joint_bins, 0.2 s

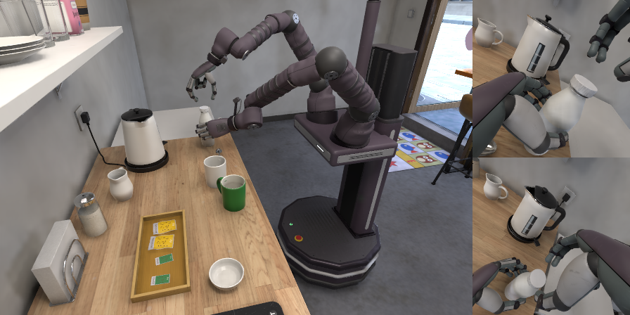R joints -25 31 6 88 -55 50 61, 685 -23 226, 0 0 -100, 100 -9 0, 54, tips 15 8 139, 23 77 141, 6 77 140, -9 32 70, -22 32 62. L joints 14 40 34 112 5 -27 27, 686 -20 94, 31 -85 -42, -94 -34 0, 52, tips 17 -11 140, 21 -77 140, 4 -78 140, -12 -74 136, -28 -77 121. Torso joints 525. Camera 776 1149 611, -16 -85 -51, -98 20 -3

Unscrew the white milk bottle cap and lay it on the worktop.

128 128 128 128 128 128 128 120 128 128 128 128 128 128 128 128 128 128 128 128 128 128 128 128 128 128 128 128 128 128 83 126 128 128 128 128 128 128 128 128 128 128 128 128 128 128 128
